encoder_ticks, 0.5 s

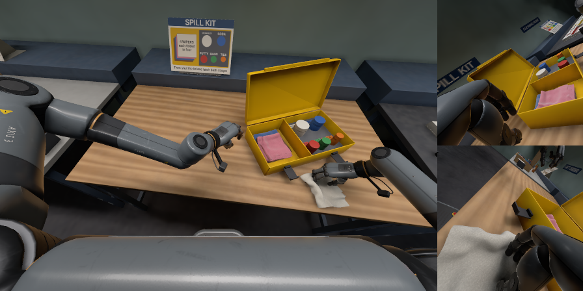R joints -19 66 3 94 104 -69 -83, 369 -474 21, -1 1 -100, 37 93 1, 44, tips 17 17 123, 26 77 125, 6 77 124, -13 40 67. L joints 82 54 -112 126 -18 -45 113, 472 -61 192, 34 -28 -90, -67 59 -44, 24, tips 17 -27 124, 25 -66 125, 6 -67 124, -13 -40 66. Torso joints 713. Base. Head 0 55. Camera 122 0 656, 57 0 -82, 0 -100 0
1835,2796,2087,3122,3234,1266,1106,44,17,17,123,26,77,125,6,77,124,-13,40,67,2984,2668,770,3477,1849,1533,3332,24,17,-27,124,25,-66,125,6,-67,124,-13,-40,66,713,0,0,2048,2049,2675

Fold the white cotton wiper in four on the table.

1806,2795,2099,3151,3222,1301,1148,45,17,17,123,26,78,125,6,77,125,-13,40,67,2984,2668,770,3477,1849,1533,3332,24,17,-27,124,25,-66,125,6,-67,124,-13,-40,66,713,0,0,2048,2049,2674
